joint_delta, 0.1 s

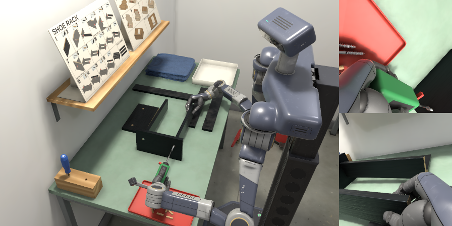R joints 84 18 -43 73 83 -87 -32, 425 -305 55, 8 84 -54, 99 2 17, 8, tips 21 37 123, 22 61 126, 2 58 125, -13 55 122, -27 56 108. L joints 85 44 -88 84 95 -79 76, 424 203 95, 0 -100 -5, -26 -5 96, 35, tips 17 -24 124, 22 -74 125, 6 -74 125, -12 -67 122, -28 -68 109. Torso joints 607. Base. Camera 137 1001 1093, 24 -75 -62, -95 -31 0

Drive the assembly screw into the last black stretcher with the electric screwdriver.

R499493496496489505500492t502546470i497470486m502485492r501491497l500500500 L503502502499502495498485t505454478i498533488m499519494l500500500 B500500500
